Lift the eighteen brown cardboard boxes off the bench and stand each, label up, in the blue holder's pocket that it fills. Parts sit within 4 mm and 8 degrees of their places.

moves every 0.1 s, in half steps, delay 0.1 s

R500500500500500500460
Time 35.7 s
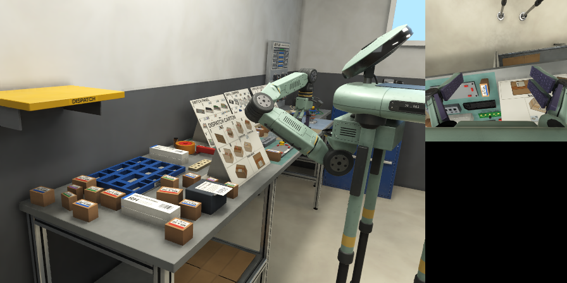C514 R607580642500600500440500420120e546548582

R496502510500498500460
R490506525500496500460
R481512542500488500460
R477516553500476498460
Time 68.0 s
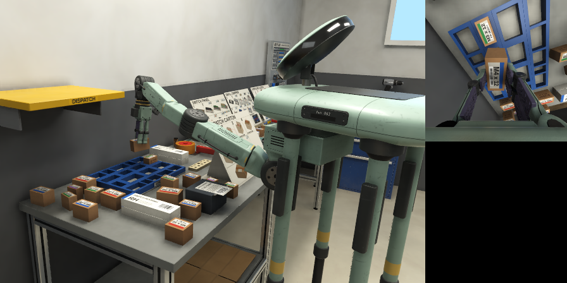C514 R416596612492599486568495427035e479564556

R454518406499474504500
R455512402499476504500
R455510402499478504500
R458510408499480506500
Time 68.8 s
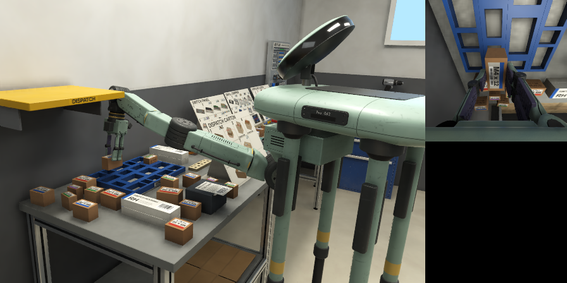C514 R399603576490598482587500451035e473566532

hold
hold
hold
R500516502
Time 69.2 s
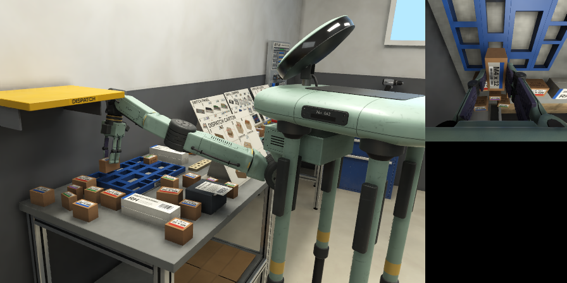C514 R398604575490598482587500451035e473567532

R500534502
R500542502
R500538502
R500532500
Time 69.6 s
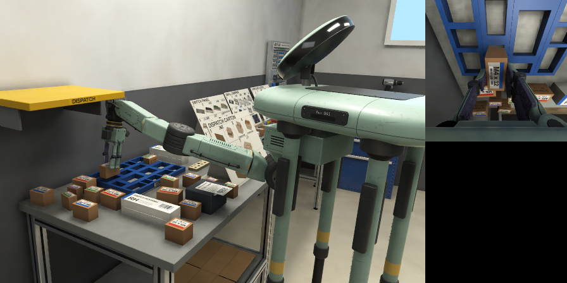C514 R398612576490598482587500450035e471570530

R502528498
R502530500
R500526500e495520493
R500516500
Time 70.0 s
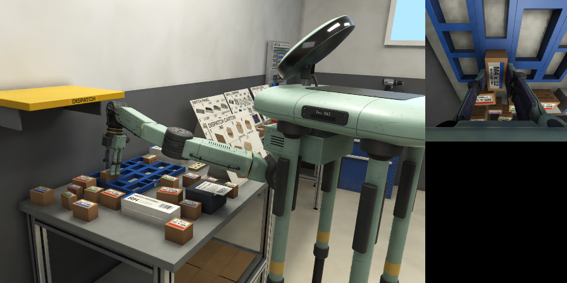C514 R398618576490598482587500450035e470574527

hold
hold
R500500500500500500510
R500500500500500500508
hold
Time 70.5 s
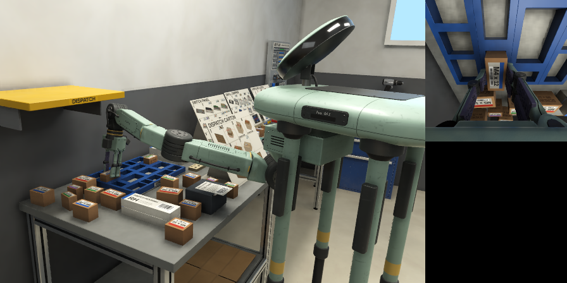C514 R398619576490598482587500451037e470575527

hold
hold
hold
R500488500
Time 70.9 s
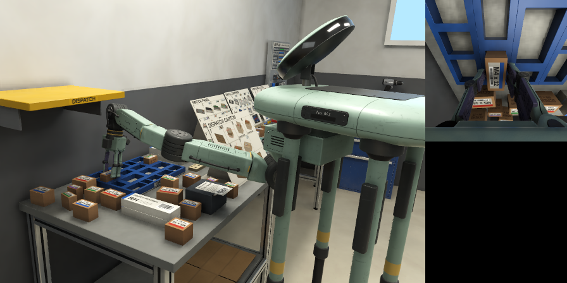C514 R398619576490598482587500451044e470575527

R500464500
R510454489502496500513
R531458472504492501500
R556474466508490503500
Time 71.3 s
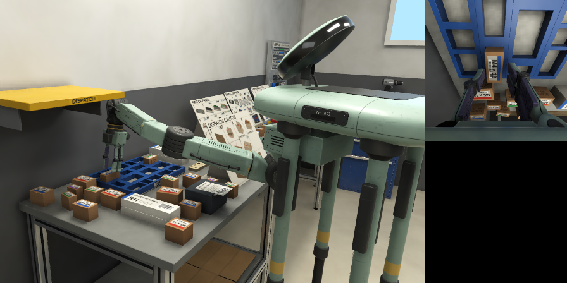C514 R401611573490598483588501453052e471571523

R583484475512486504500e516476387
R598496479516480503500e524476386
R599500473518474501500e527490391
R590504466520470499500
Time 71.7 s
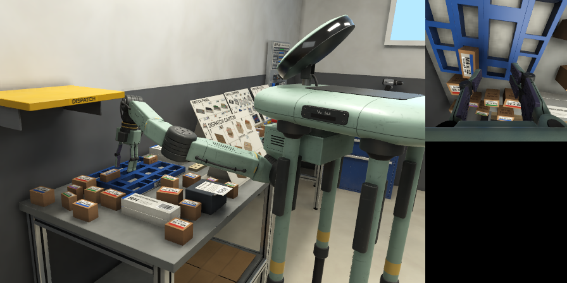C514 R420609568487599491594509466057e476567499

R575504461521470497500
R556504456521470495500
R540502452523470494500
R522500449522470491500
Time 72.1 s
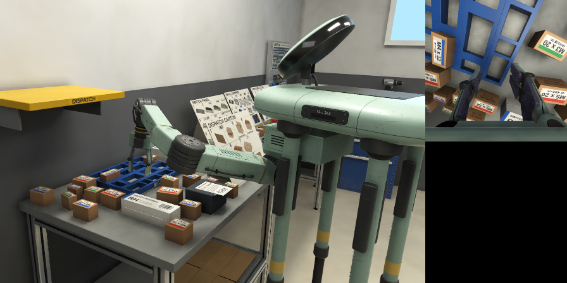C514 R432610558489599505599512490057e483570479

R507498444520470491500
R491496444520470491500
R479492442520470491500
R469492442518470491500
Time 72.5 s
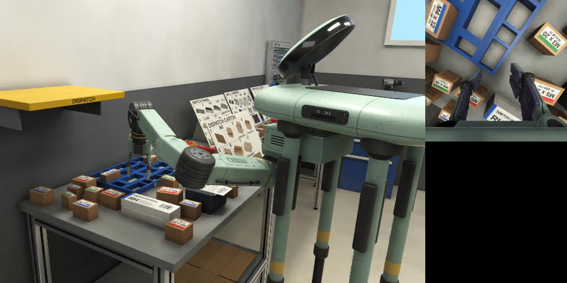C514 R431608546492598518599505513057e490575468

R458492443516470490500
R450490443516468490500
R446490445513468492500
R440490444511466494500
